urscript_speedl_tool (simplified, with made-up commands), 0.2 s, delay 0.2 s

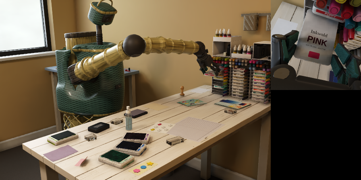R 489 368 1932, 50 72 48, 70 0 -72, 83. Base. Camera 542, -1 24 97, 100 3 0

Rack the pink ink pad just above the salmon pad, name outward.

speedl(in_tool([0.008, 0.000, -0.002, 0.00, -0.07, 0.00]), a=5)
rq_move(92)
set_base([0.000, 0.000, 0.00])
